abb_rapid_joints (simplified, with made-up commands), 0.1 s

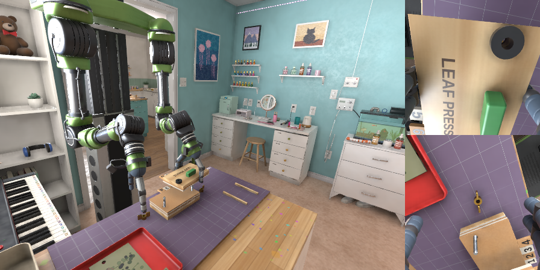R joints -2 -13 126 -18 -77 -153, 426 -244 977, 0 0 -100, -89 45 0, 123, tips 0 -71 145, 12 69 147, -12 70 147. L joints -35 0 110 -19 -76 -148, 453 1 959, -2 -3 -100, 100 -4 -2, 104, tips 0 62 146, 12 -59 147, -12 -59 147. Torso joints 734. Base. Camera 903 -597 1370, -52 80 -30, 83 56 4
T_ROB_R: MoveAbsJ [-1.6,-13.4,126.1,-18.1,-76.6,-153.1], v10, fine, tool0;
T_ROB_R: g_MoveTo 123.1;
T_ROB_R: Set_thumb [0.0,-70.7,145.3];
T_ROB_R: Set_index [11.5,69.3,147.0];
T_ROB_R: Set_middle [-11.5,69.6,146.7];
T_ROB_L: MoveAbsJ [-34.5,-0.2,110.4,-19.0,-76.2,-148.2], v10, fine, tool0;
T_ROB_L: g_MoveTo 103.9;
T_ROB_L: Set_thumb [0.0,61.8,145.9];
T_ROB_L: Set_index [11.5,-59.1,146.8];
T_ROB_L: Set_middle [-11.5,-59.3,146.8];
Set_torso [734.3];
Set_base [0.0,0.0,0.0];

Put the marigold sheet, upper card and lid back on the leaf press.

T_ROB_R: MoveAbsJ [-1.7,-13.4,126.2,-18.1,-76.6,-153.1], v10, fine, tool0;
T_ROB_R: Set_thumb [0.0,-71.3,145.3];
T_ROB_R: Set_index [11.5,69.2,147.1];
T_ROB_R: Set_middle [-11.5,69.5,146.7];
T_ROB_L: MoveAbsJ [-39.5,3.9,105.9,-19.8,-76.0,-146.3], v300, fine, tool0;
T_ROB_L: g_MoveTo 89.2;
T_ROB_L: Set_thumb [0.0,32.3,147.3];
T_ROB_L: Set_index [11.5,-30.8,147.6];
T_ROB_L: Set_middle [-11.5,-32.5,147.4];
Set_base [0.1,0.0,0.0];
